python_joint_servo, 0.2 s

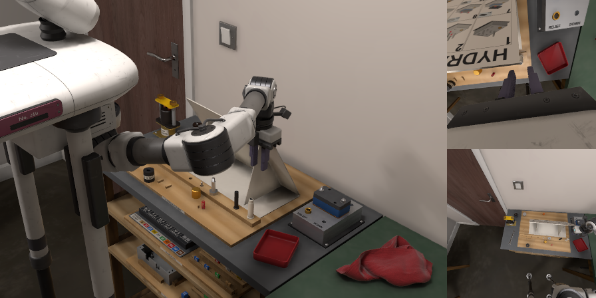R joints 87 108 -86 115 -72 86 27, 627 -197 203, 0 0 -100, 2 -100 0, 25. Torso joints 668. Base. Camera -409 -1055 1018, 63 60 -50, 69 -72 0
arm.servo_j([1.515, 1.882, -1.499, 2.014, -1.262, 1.499, 0.479])
arm.gripper.move(0.025)
torso.move(0.668)
base.move(0.000, 0.000, 0.000)

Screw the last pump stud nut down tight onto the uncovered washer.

arm.servo_j([1.502, 1.886, -1.466, 2.143, -1.243, 1.487, 0.519])
